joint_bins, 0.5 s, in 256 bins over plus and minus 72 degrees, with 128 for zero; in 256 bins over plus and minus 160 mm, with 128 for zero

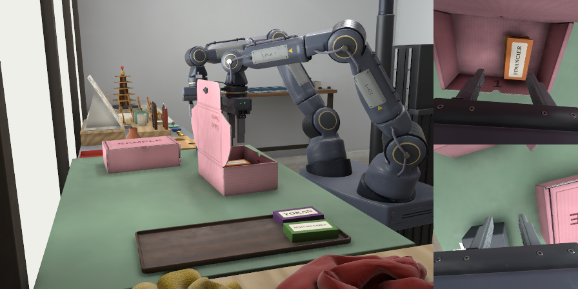R joints 8 22 7 75 -18 83 -80, 496 -303 149, 0 9 -100, 98 -18 -2, 40. L joints -35 41 5 71 -19 81 42, 466 -51 134, 0 0 -100, -3 -100 0, 68. Torso joints 351. Base. Camera 952 1089 377, -34 -92 -21, -94 35 -2

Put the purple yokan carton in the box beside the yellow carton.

128 128 128 128 128 128 128 94 146 107 125 148 128 124 107 158 128 128 128 128
